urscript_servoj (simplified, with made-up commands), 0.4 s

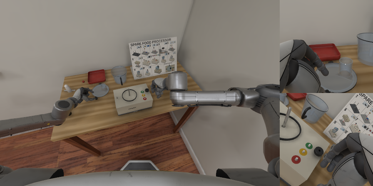R joints 52 53 -74 131 27 -73 72, 541 -100 158, 0 0 -100, 92 38 0, 33, tips 15 26 134, 25 75 136, 7 75 136, -11 44 71. L joints 25 74 -71 105 -38 -33 159, 588 335 79, 42 -46 -78, -89 -40 -23, 22, tips 14 -24 134, 16 -77 135, 7 -47 80, -11 -43 72. Torso joints 834. Base. Head 0 52. Camera 130 1 686, 62 0 -79, 0 -100 0
right: servoj([0.9017, 0.9232, -1.2889, 2.2946, 0.4725, -1.2670, 1.2563])
right: rq_move(175)
right: set_thumb([0.015, 0.026, 0.134])
right: set_index([0.025, 0.075, 0.136])
right: set_middle([0.007, 0.075, 0.136])
right: set_ring([-0.011, 0.044, 0.071])
left: servoj([0.4354, 1.2911, -1.2471, 1.8347, -0.6646, -0.5681, 2.7825])
left: rq_move(200)
left: set_thumb([0.014, -0.024, 0.134])
left: set_index([0.016, -0.077, 0.135])
left: set_middle([0.007, -0.047, 0.080])
left: set_ring([-0.011, -0.043, 0.072])
set_torso([0.834])
set_base([0.000, 0.000, 0.0000])
set_head([0.0007, 0.9011])

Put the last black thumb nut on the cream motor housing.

right: servoj([0.8916, 0.9299, -1.2925, 2.2889, 0.4644, -1.2519, 1.2469])
right: set_ring([-0.011, 0.044, 0.070])
left: servoj([0.3830, 1.2758, -1.1934, 1.8051, -0.7225, -0.5413, 2.8243])
left: rq_move(199)
left: set_index([0.016, -0.078, 0.135])
left: set_middle([0.007, -0.047, 0.081])
set_base([0.000, 0.000, 0.0001])
